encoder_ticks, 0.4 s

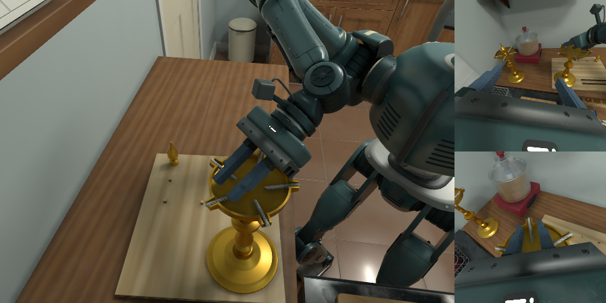R joints 136 28 -117 111 -111 69 92, 547 -106 294, 82 -8 -56, -9 -100 1, 29. L joints 79 63 -16 131 -93 87 13, 385 218 419, 82 -44 -37, -56 -74 -37, 110. Torso joints 319. Base. Camera 740 126 667, -45 -55 -70, -79 62 1
3598,2362,714,3308,786,2832,3098,29,2951,2766,1865,3542,995,3041,2196,110,319,0,0,2048

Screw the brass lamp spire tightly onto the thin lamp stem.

3625,2397,710,3204,971,2943,3018,50,2952,2766,1864,3542,995,3041,2196,110,319,0,0,2048
